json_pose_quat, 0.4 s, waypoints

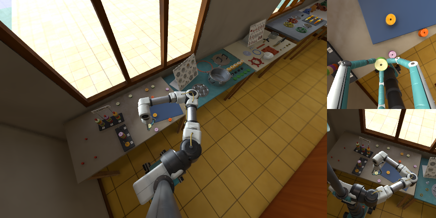R 392 -124 136, 0 0 -100, -89 -46 0, 35, tips 0 -26 199, 21 12 199, -19 11 199. Base. Camera 35 -46 1092, 40 -26 -88, -55 -83 0
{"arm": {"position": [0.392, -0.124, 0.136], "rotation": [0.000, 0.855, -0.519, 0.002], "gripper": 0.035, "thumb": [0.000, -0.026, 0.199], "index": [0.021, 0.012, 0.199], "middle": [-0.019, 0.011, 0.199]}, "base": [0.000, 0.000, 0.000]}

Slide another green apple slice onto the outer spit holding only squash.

{"arm": {"position": [0.389, 0.040, 0.172], "rotation": [-0.001, 0.855, -0.519, 0.001], "gripper": 0.021, "thumb": [0.000, -0.016, 0.197], "index": [0.007, 0.003, 0.195], "middle": [-0.006, 0.004, 0.196]}}
